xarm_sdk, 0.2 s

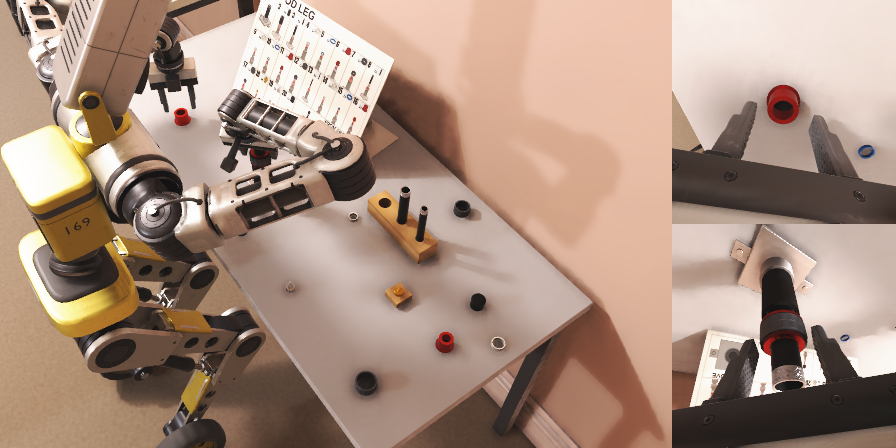R 331 -3 149, 28 28 -92, -70 71 0, 55. L 293 334 53, -1 0 -100, 92 -39 -1, 55. Base. Camera -117 -929 1186, 35 51 -78, 82 -57 0
right.set_servo_cartesian([330.6, -3.1, 148.6, -180.0, 23.5, -135.2])
right.set_gripper_position(425)
left.set_servo_cartesian([292.8, 333.8, 52.5, -179.4, 0.1, 66.8])
left.set_gripper_position(423)
base.move(0.0, 0.0, 0.0)

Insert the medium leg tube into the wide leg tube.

right.set_servo_cartesian([330.5, -3.1, 154.7, -179.9, 23.4, -135.2])
left.set_servo_cartesian([292.7, 333.8, 52.4, -179.4, 0.1, 66.9])
